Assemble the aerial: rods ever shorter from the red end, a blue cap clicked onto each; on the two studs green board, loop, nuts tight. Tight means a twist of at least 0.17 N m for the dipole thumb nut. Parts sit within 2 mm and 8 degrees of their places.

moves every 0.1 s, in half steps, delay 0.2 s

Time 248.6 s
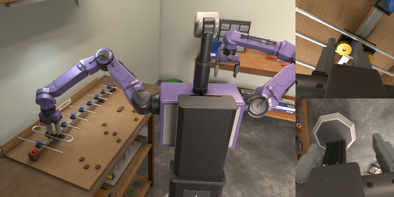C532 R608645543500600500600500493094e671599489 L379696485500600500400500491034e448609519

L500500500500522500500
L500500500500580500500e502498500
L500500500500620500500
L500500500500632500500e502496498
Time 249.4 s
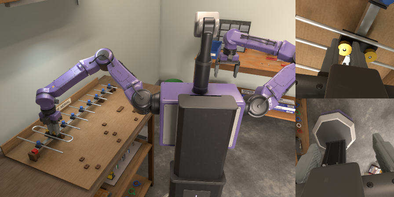C532 R608645543500600500600500493094e671600489 L379696485500600499410500543023e448608518

L500498500502638500500
L500498500502636500500
L500498500500636500500e499488488
L500498500500636500500
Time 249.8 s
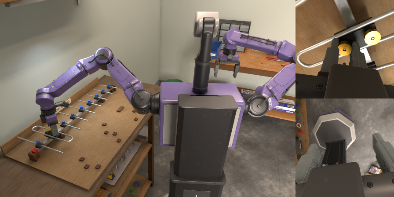C532 R608645543500600500600500493094e671600489 L379696485500600500468500595023e448606517

L500498500500636500500
L500498500500636500500e499486486
L500498500500638500500
L500498500500638500500e499486486
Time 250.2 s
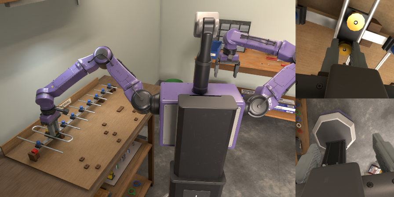C532 R608645543500600500600500493094e671600489 L379696485500600500545500589023e448603514

L500498500500638500500
L502498500500636500500e499484482
L502498500502636500500
L502498502502636500500
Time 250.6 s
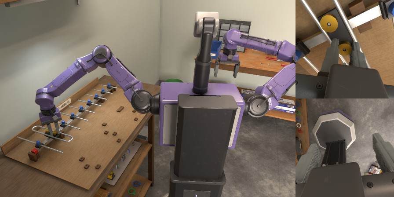C532 R608645543500600500600500493094e671600489 L379697485500600499595500530023e447601511

L500498502500638500500e498482474
L502498502500638500500
L502498500500638500500e498482474
L502498500502630500500
